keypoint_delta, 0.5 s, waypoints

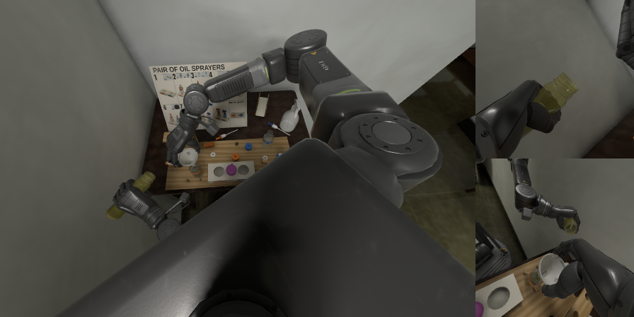R -182 524 255, 3 100 -7, -77 -2 -63, 63, tips 15 7 125, 24 85 126, 6 85 125, -10 40 59, -21 40 53. L -365 538 160, -61 49 62, 51 84 -17, 0, tips 17 -40 120, 20 -51 123, 5 -44 122, -12 -47 120, -28 -63 109. Base. Head -36 64. Camera 1452, 0 90 43, 100 0 0

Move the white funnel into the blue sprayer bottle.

R500470500491500492510501507t499501500i500501500m501498499r500501502l501500502 L500500500500500500500500500t503474488i500517492m500502498r500501500l500501500 B500500500 E501500
